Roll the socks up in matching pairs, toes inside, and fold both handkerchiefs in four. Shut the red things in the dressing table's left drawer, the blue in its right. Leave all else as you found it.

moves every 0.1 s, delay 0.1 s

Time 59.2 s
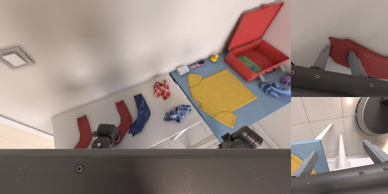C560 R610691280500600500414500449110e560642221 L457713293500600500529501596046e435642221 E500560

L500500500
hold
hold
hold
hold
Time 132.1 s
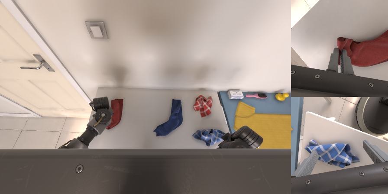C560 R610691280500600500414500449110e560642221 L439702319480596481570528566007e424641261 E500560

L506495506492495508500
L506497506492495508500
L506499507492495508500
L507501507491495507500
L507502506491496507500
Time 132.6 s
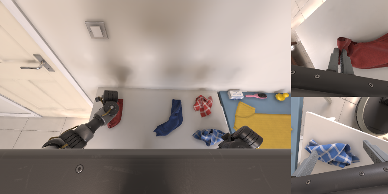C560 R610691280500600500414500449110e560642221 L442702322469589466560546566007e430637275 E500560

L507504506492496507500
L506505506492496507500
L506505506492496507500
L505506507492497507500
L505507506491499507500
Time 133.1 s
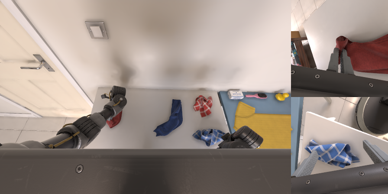C560 R610691280500600500414500449110e560642221 L445705326461578451548563561007e446630289 E500560

L503507505493500506500
L503505502495500504500
L503503499497500502500
hold
hold
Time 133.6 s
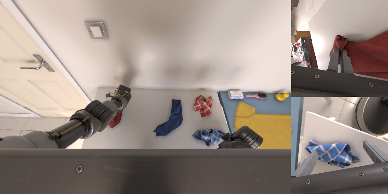C560 R610691280500600500414500449110e560642221 L447707326456570444544571555007e458621299 E500560

hold
L499501501503500498500
L500502502505500497500e491512487
L500502500506500496500
L501501500506500495500
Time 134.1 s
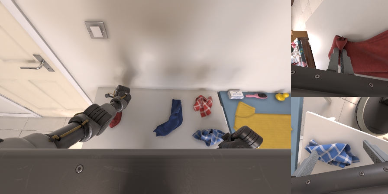C560 R610691280500600500414500449110e560642221 L447707327460576449547565560007e454626294 E500560

L500502500506500496500
L500502501505500496500
hold
L500501500501500499500
L501500500
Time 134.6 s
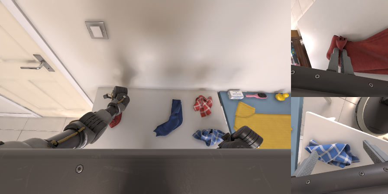C560 R610691280500600500414500449110e560642221 L447708327464581454550559564007e449630289 E500560

hold
L500500500500500500505
L500499500501500499500
L501499500502500498508
L500499499503500498500
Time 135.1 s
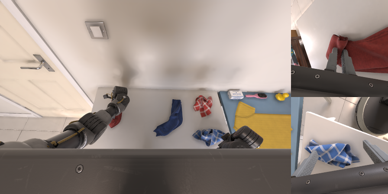C560 R610691280500600500414500449110e560642221 L447708327465582455551557565015e448631288 E500560

L500499499503500498507
L500498500503500498500
L501499500502500498500
hold
L500500500
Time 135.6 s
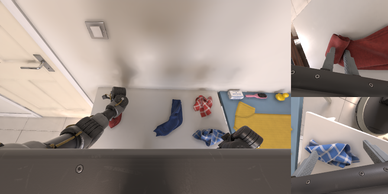C560 R610691280500600500414500449110e560642221 L448707327468585459553553567022e445633285 E500560

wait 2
L501498502503500498500
L503497504505500496505
L504496505507500494500
L504495505509500493509
L503495504510500493500
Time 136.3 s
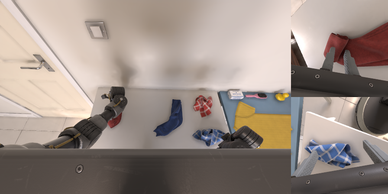C560 R610691280500600500414500449110e560642221 L449706329473590466556543571031e441635280 E500560

L503494504510500492500
L502494502509500493500
L500495500509500494503
L498496497508500494500
L496495494507500494500
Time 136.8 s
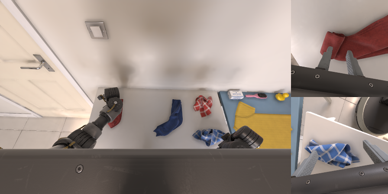C560 R610691280500600500414500449110e560642221 L450703330486597483560522577034e436639270 E500560

L493495491507500494500
L491496489507500494503e492506476
L489496486507500495500
L488496485507500495500
L489497485505500496500
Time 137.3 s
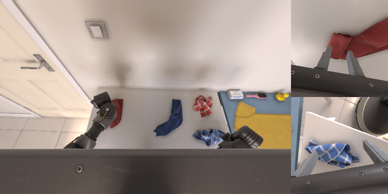C560 R610691280500600500414500449110e560642221 L445700324498600497562504578037e432643256 E500560

L491498489504500497500
L495499494
hold
hold
hold
